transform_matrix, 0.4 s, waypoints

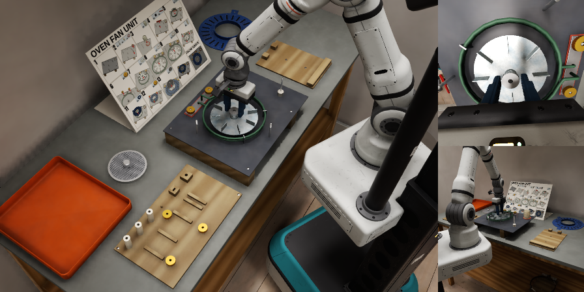R 401 281 108, 0 0 -100, 90 44 0, 37. Base. Camera -401 826 1170, 52 -32 -79, -52 -85 0
matrix: -0.444 0.896 -0.002 0.401 0.896 0.444 0.001 0.281 0.001 -0.001 -1.000 0.108; gripper: 0.037
base: 0.000 0.000 0.000

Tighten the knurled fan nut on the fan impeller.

matrix: -0.987 0.162 -0.002 0.401 0.162 0.987 -0.002 0.281 0.002 -0.002 -1.000 0.108
base: 0.000 0.000 0.001
